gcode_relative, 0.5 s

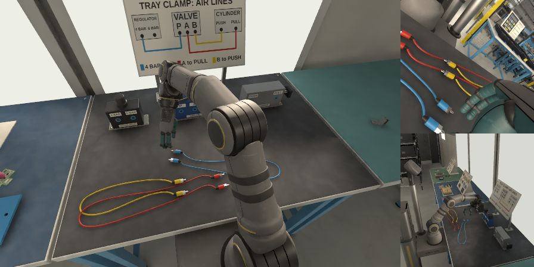R 425 156 65, 0 -1 -100, -90 44 0, 30, tips 13 18 104, 18 60 105, 3 61 105. Base. Head -12 49. Camera 16 143 556, 64 -14 -75, -21 -98 0

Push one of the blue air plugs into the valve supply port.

G91 G1 X-0.5 Y2.1 Z-1.6 A0.0 B0.0 C1.5 S30.1
